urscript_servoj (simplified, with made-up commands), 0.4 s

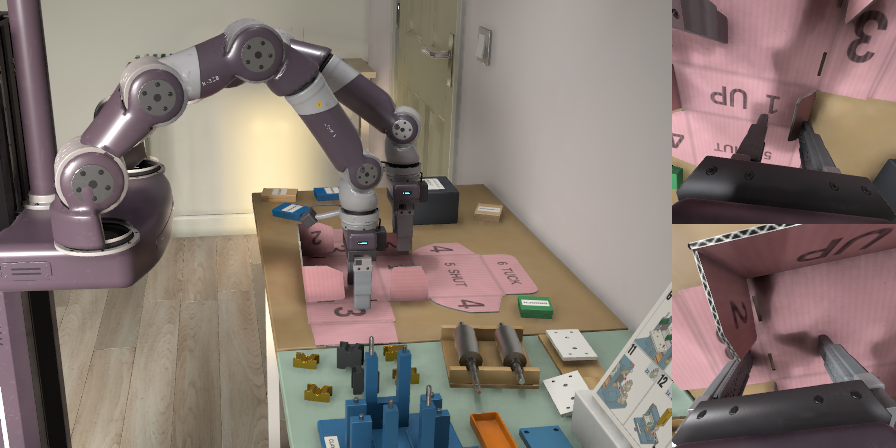R joints -13 40 18 88 0 34 13, 483 -90 15, 1 0 -100, -1 100 0, 93. L joints -13 57 6 61 3 55 12, 582 58 49, 2 -4 -100, 0 100 -4, 44. Torso joints 603. Base. Camera 327 -1465 646, 8 94 -34, 100 -8 1
right: servoj([-0.2295, 0.6996, 0.3145, 1.5363, -0.0033, 0.5884, 0.2217])
right: rq_move(3)
left: servoj([-0.2283, 0.9994, 0.1026, 1.0599, 0.0448, 0.9572, 0.2014])
left: rq_move(135)
set_torso([0.603])
set_base([0.000, 0.000, 0.0000])

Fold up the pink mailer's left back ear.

right: servoj([-0.2377, 0.7358, 0.3244, 1.5184, -0.0340, 0.5659, 0.2558])
right: rq_move(1)
left: servoj([-0.1635, 1.0585, 0.0840, 0.9824, -0.0189, 0.9233, 0.1704])
left: rq_move(200)
set_torso([0.602])
set_base([0.000, 0.000, 0.0001])
